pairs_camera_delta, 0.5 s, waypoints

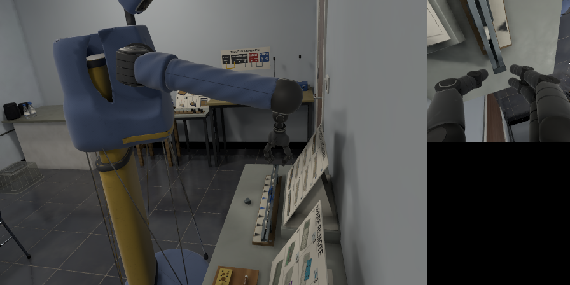R 330 95 1627, 5 85 52, -82 -26 50, 43, tips 0 -34 176, 15 32 178, -15 32 178. Base. Camera 798, -10 -92 -37

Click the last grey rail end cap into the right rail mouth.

position x=-7 y=-33 z=-17 rotation rx=-0.4 ry=+0.4 rz=+0.5 grip=-1 thumb thumb_x=+0 thumb_y=+0 thumb_z=+0 index index_x=+0 index_y=+0 index_z=+1 middle middle_x=+0 middle_y=+0 middle_z=+0 | base forward=+0 left=+0 turn_left=+0.0
